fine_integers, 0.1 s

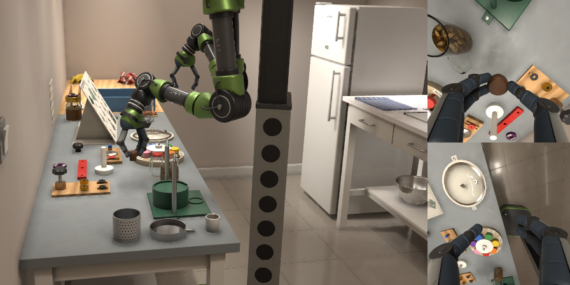R 277 -416 263, 0 0 -100, -98 -18 0, 56, tips 0 -37 145, 12 36 147, -12 36 146. L 354 148 123, 0 1 -100, 61 79 0, 26, tips 0 22 144, 12 -21 146, -12 -22 146. Base. Camera -129 1826 665, 12 -95 -28, -99 -13 3
27655,-41625,26265,-24108,20142,24,5589,0,-3693,14535,1151,3607,14674,-1152,3605,14645,35376,14772,12349,-10111,-29695,-94,2567,0,2171,14392,1151,-2062,14635,-1152,-2151,14615,0,0,0

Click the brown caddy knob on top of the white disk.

27646,-41639,26261,-24103,20137,31,5609,0,-3621,14563,1151,3639,14678,-1152,3576,14720,36510,6694,12802,-14041,-28098,22,1087,0,-695,13042,1151,273,13658,-1151,249,13621,5,1,0
